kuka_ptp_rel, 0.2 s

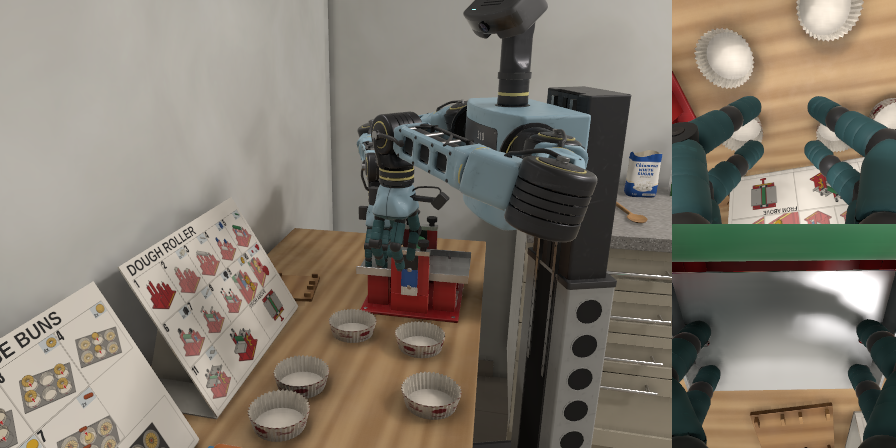R joints 73 48 -90 136 73 -89 18, 305 -113 101, 0 1 -100, 34 94 1, 100, tips 19 -58 131, 19 58 131, -19 58 131, -19 -58 131. L joints 97 71 -83 136 101 -97 -56, 333 220 235, 0 0 -100, 55 84 0, 31, tips 19 24 131, 19 -23 131, -19 -23 131, -19 24 131. Torso joints 706. Base. Camera 511 1148 612, -7 -95 -32, -100 8 -2

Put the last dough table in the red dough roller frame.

R: PTP_REL {A1 1.55, A2 0.15, A3 1.88, A4 0.84, A5 2.90, A6 -1.48, A7 0.32}
R: GRIP(100.0)
L: GRIP(31.0)
